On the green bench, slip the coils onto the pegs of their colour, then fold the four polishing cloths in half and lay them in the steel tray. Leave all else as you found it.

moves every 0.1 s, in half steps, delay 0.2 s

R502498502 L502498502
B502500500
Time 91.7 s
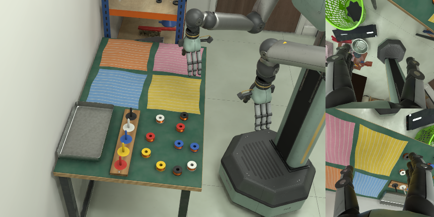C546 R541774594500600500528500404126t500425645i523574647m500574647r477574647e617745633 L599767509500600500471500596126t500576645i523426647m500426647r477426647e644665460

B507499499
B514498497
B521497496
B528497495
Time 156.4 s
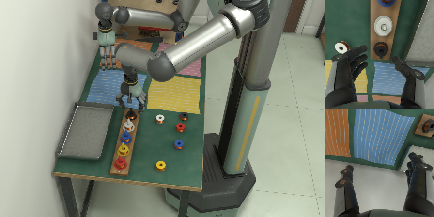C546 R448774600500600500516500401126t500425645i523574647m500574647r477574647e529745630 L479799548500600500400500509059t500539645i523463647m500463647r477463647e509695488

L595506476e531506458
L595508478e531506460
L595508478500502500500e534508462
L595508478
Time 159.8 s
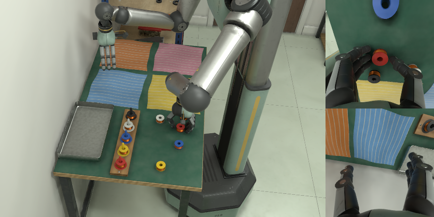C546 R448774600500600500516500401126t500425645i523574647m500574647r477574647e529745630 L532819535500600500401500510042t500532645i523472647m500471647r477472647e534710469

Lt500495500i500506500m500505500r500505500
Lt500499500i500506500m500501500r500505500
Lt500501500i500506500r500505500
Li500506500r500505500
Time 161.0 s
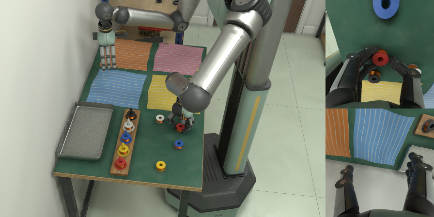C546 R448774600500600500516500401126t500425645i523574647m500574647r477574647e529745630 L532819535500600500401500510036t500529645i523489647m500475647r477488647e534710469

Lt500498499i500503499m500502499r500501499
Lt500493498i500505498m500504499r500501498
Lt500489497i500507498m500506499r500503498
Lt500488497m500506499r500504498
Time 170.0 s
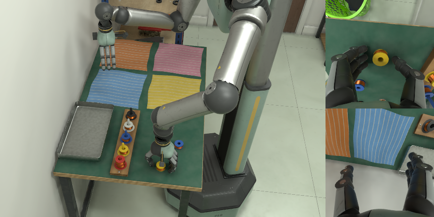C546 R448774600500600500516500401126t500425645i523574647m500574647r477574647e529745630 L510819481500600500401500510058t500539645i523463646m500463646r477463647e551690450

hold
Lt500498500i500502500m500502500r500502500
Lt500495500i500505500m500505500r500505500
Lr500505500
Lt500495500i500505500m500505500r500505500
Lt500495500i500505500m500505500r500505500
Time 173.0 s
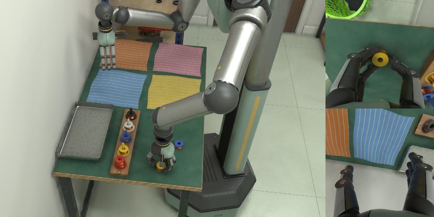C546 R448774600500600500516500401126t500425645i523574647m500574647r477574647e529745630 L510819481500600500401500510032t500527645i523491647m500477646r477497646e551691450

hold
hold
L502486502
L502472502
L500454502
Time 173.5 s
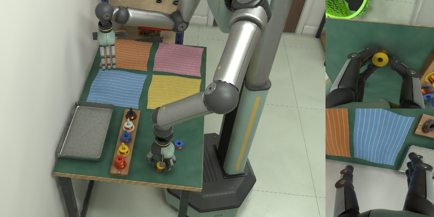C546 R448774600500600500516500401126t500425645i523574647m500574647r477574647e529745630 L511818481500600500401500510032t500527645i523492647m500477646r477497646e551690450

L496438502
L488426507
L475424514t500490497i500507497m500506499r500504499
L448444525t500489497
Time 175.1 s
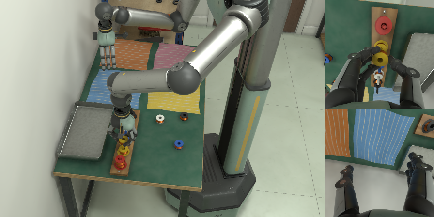C546 R448774600500600500516500401126t500425645i523574647m500574647r477574647e529745630 L471799498501600500400501510031t500526645i523492647m500477647r477498646e524687465

hold
L500504502
L500512500
L502520502
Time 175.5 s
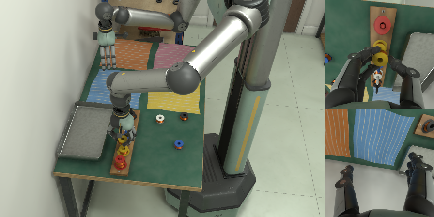C546 R448774600500600500516500401126t500425645i523574647m500574647r477574647e529745630 L471799498500600500400500510031t500526645i523492647m500477647r477498646e524687465

L502526502
L502528502
L502528502
L502522502
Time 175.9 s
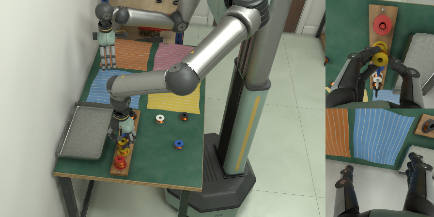C546 R448774600500600500516500401126t500425645i523574647m500574647r477574647e529745630 L471804498500600500400501510031t500526645i523492647m500477647r477498646e523691468

L502516502
L502508502
hold
hold
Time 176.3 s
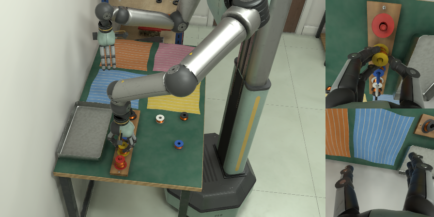C546 R448774600500600500516500401126t500425645i523574647m500574647r477574647e529745630 L471809498500600500400500510031t500526645i523492647m500477647r477498646e522693469

Lt500490497i500506497m500506498r500503499
Lt500497499i500502499m500502499r500501499
Lt500501500i500499500m500499500r500499500
hold
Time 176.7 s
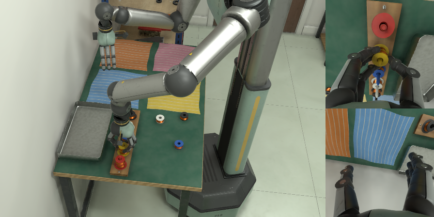C546 R448774600500600500516500401126t500425645i523574647m500574647r477574647e529745630 L471810498500600500400500510032t500527645i523492647m500477646r477498646e522693469

Lt500501500i500499500m500499500r500499500
Li500499500m500499500r500498500
Lt500503500i500497500m500497500r500496500
Lt500507500i500490500m500494500r500489500
Lt500510500i500483499m500491500r500480500
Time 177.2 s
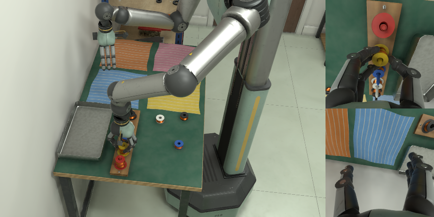C546 R448774600500600500516500401126t500425645i523574647m500574647r477574647e529745630 L471810498500600500400500510036t500528645i523490647m500475647r477496646e522693469

Lt500511500i500479499m500489500r500478500
Lt500512500i500478499m500489500r500474500
Lt500508500i500486500
Lt500504500i500494501m500497500r500490501
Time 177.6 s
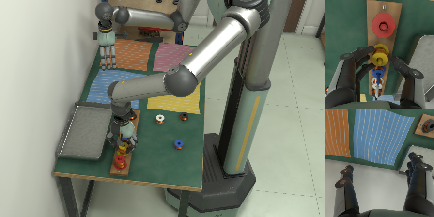C546 R448774600500600500516500401126t500425645i523574647m500574647r477574647e529745630 L471810498500600500400500510055t500538645i523473646m500465647r477477646e522693469

Lt500501500
Lt500499500m500502500
Lt500498500
Lt500497500m500503500
Lt500497500
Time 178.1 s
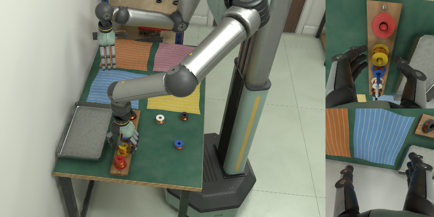C546 R448774600500600500516500401126t500425645i523574647m500574647r477574647e529745630 L471810498500600500400500510062t500542645i523463647m500462647r477463647e522693469

Lt500497500
hold
Lt500498500
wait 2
L502486502
L502472502
L502454502
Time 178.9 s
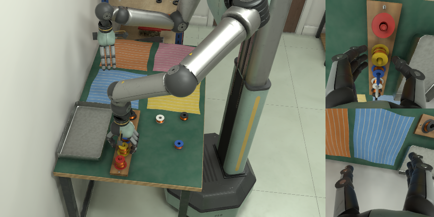C546 R448774600500600500516500401126t500425645i523574647m500574647r477574647e529745630 L471809498500600500400500510058t500539645i523463647m500463647r477463647e523692468

L508442503
L533446508
L561458514
L581478517
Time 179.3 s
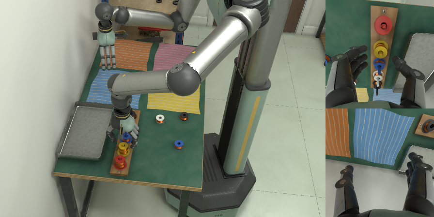C546 R448774600500600500516500401126t500425645i523574647m500574647r477574647e529745630 L474798499500600500400500510058t500539645i523463647m500463647r477463647e526687464

L589498520
L596508522502500500500
L594508522e539502477
L594508522
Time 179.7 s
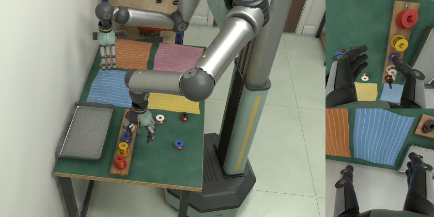C546 R448774600500600500516500401126t500425645i523574647m500574647r477574647e529745630 L493796503500600500400500510058t500539645i523463647m500463647r477463647e536687456

L591506520
L594506522
L591510520
L583520519
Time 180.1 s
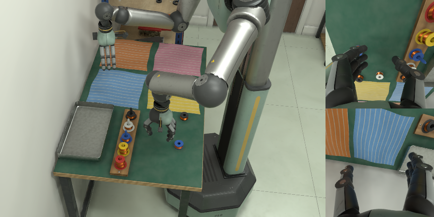C546 R448774600500600500516500401126t500425645i523574647m500574647r477574647e529745630 L513798507500600500400500510058t500539645i523463647m500463647r477463647e545688452

L571532517
L547546513
L527556508e499524508
L512556505
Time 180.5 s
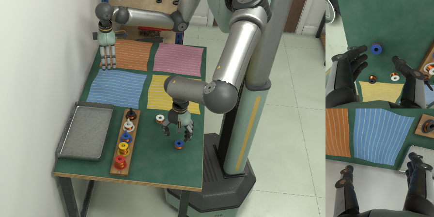C546 R448774600500600500516500401126t500425645i523574647m500574647r477574647e529745630 L528806510500600500400500510058t500539645i523463647m500463647r477463647e550693451

L502548502
L502538502
L502524502
L502510502
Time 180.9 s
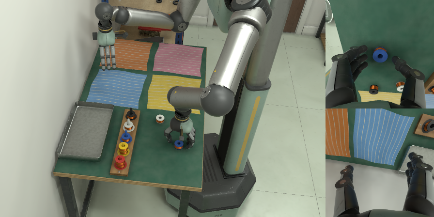C546 R448774600500600500516500401126t500425645i523574647m500574647r477574647e529745630 L529817510500600500400500510058t500539645i523463647m500463647r477463647e549698454

hold
L500498502
hold
Lt500498500i500502500m500502500r500502500
Lt500495500i500505500m500505500r500505500
Lm500505500r500505500
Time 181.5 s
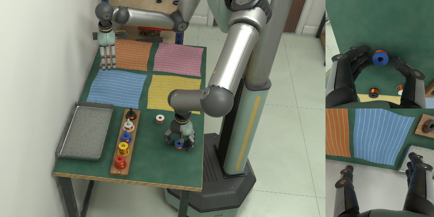C546 R448774600500600500516500401126t500425645i523574647m500574647r477574647e529745630 L529819510500600500400500510058t500539645i523463647m500463647r477463647e549699454

Lt500495500i500506500m500505500r500505500
Lt500495500i500506500m500505500r500506500
Lt500495500i500506500m500505500r500506500
Lt500495500i500506500m500505500r500506500
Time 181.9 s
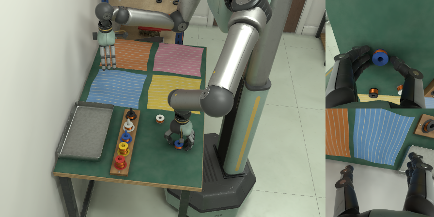C546 R448774600500600500516500401126t500425645i523574647m500574647r477574647e529745630 L529819510500600500400500510047t500534645i523470647m500469647r477469647e549698454

Lt500495500i500506500m500506500r500506500
Lt500495500i500506500m500506500r500506500
Lt500495500i500506500m500506500r500506500
Lt500495500i500506500m500506500r500506500
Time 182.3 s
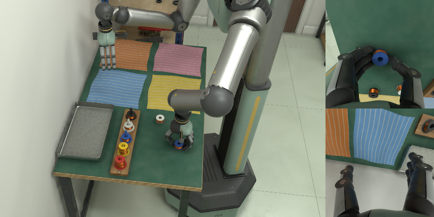C546 R448774600500600500516500401126t500425645i523574647m500574647r477574647e529745630 L529819510500600500400500510037t500529645i523476647m500475647r477475647e549698454

Lt500500499i500506500m500501500r500506500
Li500506499m500500499r500506499
Lt500500499i500506499r500506499
Li500506500r500506500
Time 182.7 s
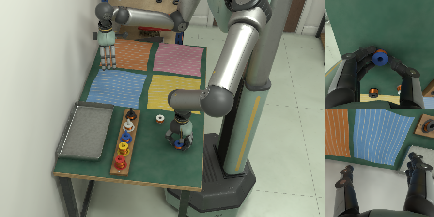C546 R448774600500600500516500401126t500425645i523574647m500574647r477574647e529745630 L529819510500600500400500510034t500528645i523483647m500476647r477482647e549698454

Lt500500501i500505500
Li500499500r500505500
Li500499500r500505500
Lr500505500
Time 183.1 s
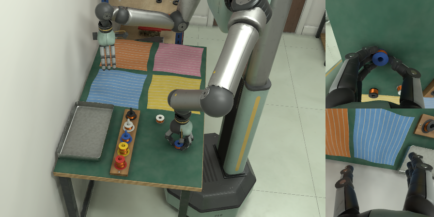C546 R448774600500600500516500401126t500425645i523574647m500574647r477574647e529745630 L529819510500600500400500510035t500529645i523488647m500476647r477489647e549698454

Lt500500499r500505500
Lt500494498i500503499m500502500r500501499
Lt500489497i500506498m500505499r500503498
Lt500489497
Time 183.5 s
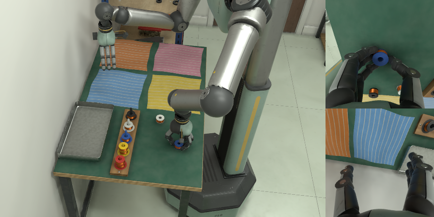C546 R448774600500600500516500401126t500425645i523574647m500574647r477574647e529745630 L529819510500600500400500510034t500528645i523487647m500476647r477494647e549698454

hold
Lm500507499r500503499
Lt500491498
Lm500507498r500504498
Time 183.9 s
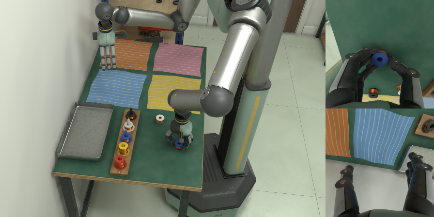C546 R448774600500600500516500401126t500425645i523574647m500574647r477574647e529745630 L529819510500600500400500510032t500526644i523489646m500476647r477494646e549698454

L502498502
L502488502t500490497i500504498
L502472502m500508498
L500452502i500505498r500503499
L496438502i500504499
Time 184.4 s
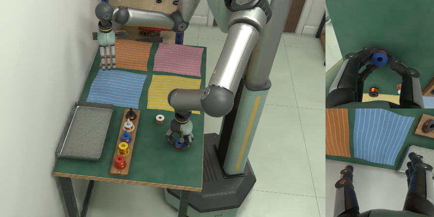C546 R448774600500600500516500401126t500425645i523574647m500574647r477574647e529745630 L529817510500600500400500510031t500525645i523489646m500476647r477495646e549698454

L478428503t500488497i500505499m500509498
L458428505m500509497r500504498
L434448508i500505498m500510497e457476511
L416472509e441484522
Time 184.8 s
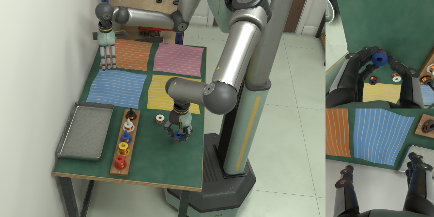C546 R448774600500600500516500401126t500425645i523574647m500574647r477574647e529745630 L526803511499600500400499510031t500525645i523489646m500476647r477494646e550692451

L408490510
L406498510
L406500510
L406500510
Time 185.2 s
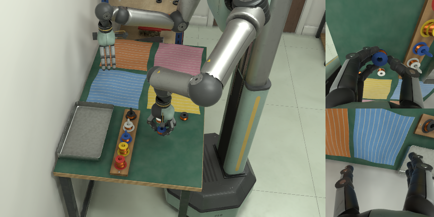C546 R448774600500600500516500401126t500425645i523574647m500574647r477574647e529745630 L504798513500600500400500510031t500525645i523490646m500476647r477495646e536689457

L408502510
L410502510
L422500509
L436498508
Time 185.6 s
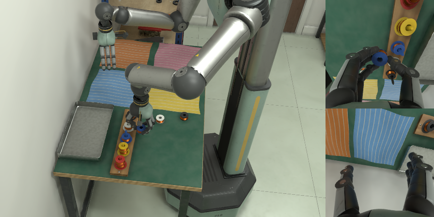C546 R448774600500600500516500401126t500425645i523574647m500574647r477574647e529745630 L484799514500600500400500510031t500525645i523490646m500476647r477495646e525690465

L458498507
L474498504
L488498503
hold
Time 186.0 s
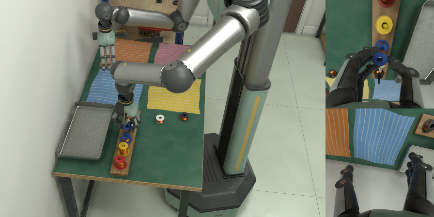C546 R448774600500600500516500401126t500425645i523574647m500574647r477574647e529745630 L473799515500600500400500510031t500525645i523490646m500476647r477495646e519690471

hold
Lt500488496r500503499
hold
L502506500
L502514500
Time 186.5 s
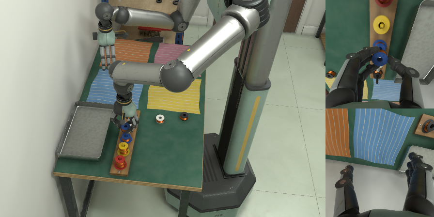C546 R448774600500600500516500401126t500425645i523574647m500574647r477574647e529745630 L472799515500600500400500510031t500525645i523490646m500476647r477495646e519690471

L502520500
L502524502
L502528502
L502528502
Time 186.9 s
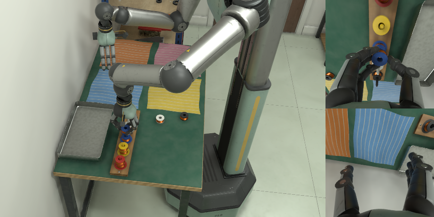C546 R448774600500600500516500401126t500425645i523574647m500574647r477574647e529745630 L472803515500600500400500510031t500525645i523490646m500476647r477494646e519693473

L502522502
L502516502e493504510
L502508502
Lm500511496r500503499
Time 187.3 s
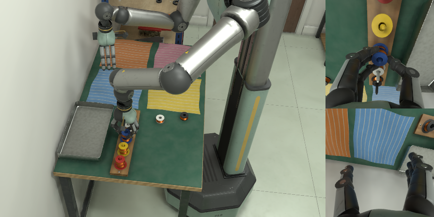C546 R448774600500600500516500401126t500425645i523574647m500574647r477574647e529745630 L472809515500600500400500510031t500525645i523490646m500476647r477494646e518695475

hold
hold
Lt500494499i500502500m500506499r500501500
Lt500499500i500500501m500500501r500499500
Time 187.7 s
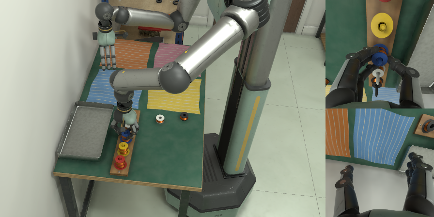C546 R448774600500600500516500401126t500425645i523574647m500574647r477574647e529745630 L472809515500600500400500510031t500525645i523490646m500476646r477494646e518695475

Lt500501500i500499500m500499500
Lr500499500
Lt500501500i500499500m500499500r500499500
Li500498500m500499500r500498500
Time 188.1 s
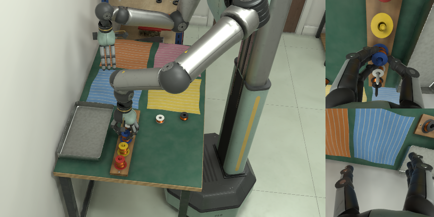C546 R448774600500600500516500401126t500425645i523574647m500574647r477574647e529745630 L472809515500600500400500510034t500526645i523489647m500475647r477494646e518695475

Lt500505500i500494500m500495500r500493500
Lt500509500i500484500m500492500r500484500
Lt500511500i500480500m500490500r500481500
Lt500512500i500477500m500489500r500474500
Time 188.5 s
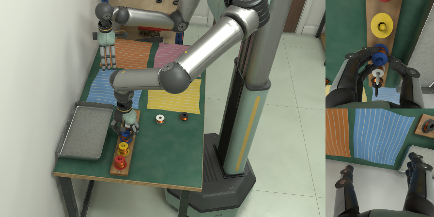C546 R448774600500600500516500401126t500425645i523574647m500574647r477574647e529745630 L472809515500600500400500510039t500529645i523486646m500472647r477490646e518695475

Lt500509500i500486500m500491500r500482501
Lt500505500i500493500m500495500
Lt500502500m500499500
Lt500499500m500502500r500499500
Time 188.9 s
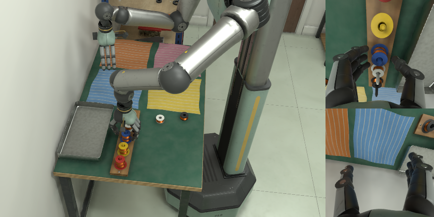C546 R448774600500600500516500401126t500425645i523574647m500574647r477574647e529745630 L472809515500600500400500510062t500540645i523463646m500460647r477465647e518695475

Lt500498500
Lm500503500
Lt500498500
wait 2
L502488502
L502474502
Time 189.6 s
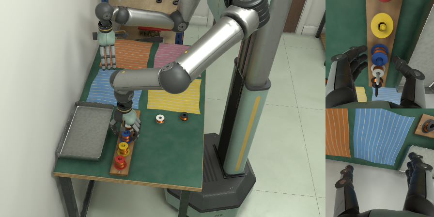C546 R448774600500600500516500401126t500425645i523574647m500574647r477574647e529745630 L472809515500600500400500510059t500539645i523463646m500463647r477463647e518695475

L502456502
L508444505
L525446522
L549460543
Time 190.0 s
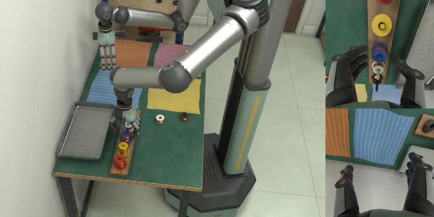C546 R448774600500600500516500401126t500425645i523574647m500574647r477574647e529745630 L473802515500600500400500510059t500539645i523463646m500463647r477463647e519691472

L564482554
L570500562
L570510564
L572510563
